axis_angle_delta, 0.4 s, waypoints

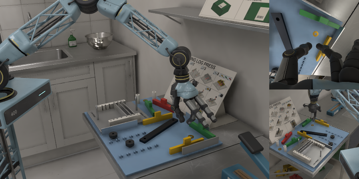R 827 214 906, 10 -6 -99, 84 -54 12, 13, tips 0 -19 176, 30 125 157, 0 17 178, -30 125 157. Camera 896 -880 1489, -24 90 -37, 97 24 -4

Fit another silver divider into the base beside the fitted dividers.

position: 10.8 -4.4 -1.8; rotation: 0.01 -0.03 -1.00 17.4; gripper: 1.2; thumb: 0.0 0.0 0.0; index: 0.0 0.0 0.0; middle: 0.0 0.0 0.0; ring: 0.0 0.0 0.0
